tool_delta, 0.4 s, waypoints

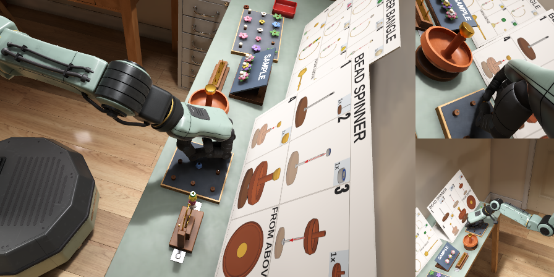R 51 571 384, 18 98 -13, 94 -13 30, 0, tips 22 43 128, 25 67 130, 8 52 82, -13 48 73. Camera 598, 6 80 60, 100 -8 0

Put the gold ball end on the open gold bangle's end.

R498502487500500500500t501504498i501496498m500500496r500502496
